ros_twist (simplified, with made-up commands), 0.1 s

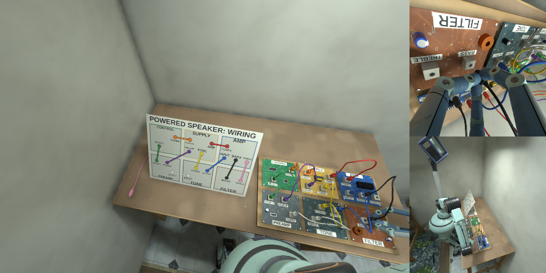R 234 -357 78, 19 60 -78, 25 74 63, 3, tips 0 -3 144, 12 5 145, -11 4 146. Base. Camera 37 224 754, 53 11 -84, 20 -98 0

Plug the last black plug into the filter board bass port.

twist: {linear: {x: -0.001, y: 0.004, z: -0.027}, angular: {x: -0.03, y: 0.01, z: -0.03}}
gripper: {position: 0.000}
thumb: {thumb_x: 0.000, thumb_y: 0.000, thumb_z: 0.000}
index: {index_x: 0.000, index_y: 0.000, index_z: 0.000}
middle: {middle_x: 0.000, middle_y: 0.000, middle_z: 0.000}
cmd_vel: {linear: {x: 0.000, y: 0.000}, angular: {z: 0.00}}
